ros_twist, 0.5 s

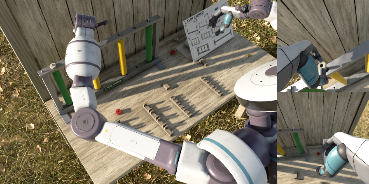R 641 -361 433, 19 43 -88, 91 -41 0, 51, tips 22 22 153, 34 93 155, 9 93 155. L 968 239 406, 0 0 -100, -100 1 0, 12, tips 24 -35 133, 26 -79 135, 9 -55 79. Base. Camera -29 574 1326, 51 -33 -80, -58 -82 -4

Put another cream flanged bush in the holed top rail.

right_twist: {linear: {x: 0.000, y: 0.000, z: 0.000}, angular: {x: 0.00, y: 0.00, z: 0.00}}
right_gripper: {position: 0.050}
right_thumb: {thumb_x: 0.000, thumb_y: 0.000, thumb_z: 0.000}
right_index: {index_x: 0.000, index_y: 0.000, index_z: 0.000}
right_middle: {middle_x: 0.000, middle_y: 0.000, middle_z: 0.000}
left_twist: {linear: {x: 0.000, y: -0.001, z: -0.019}, angular: {x: 0.00, y: 0.00, z: 0.00}}
left_gripper: {position: 0.000}
left_thumb: {thumb_x: 0.000, thumb_y: 0.000, thumb_z: 0.000}
left_index: {index_x: 0.000, index_y: 0.000, index_z: 0.000}
left_middle: {middle_x: 0.000, middle_y: 0.000, middle_z: 0.000}
cmd_vel: {linear: {x: 0.000, y: 0.000}, angular: {z: 0.000}}
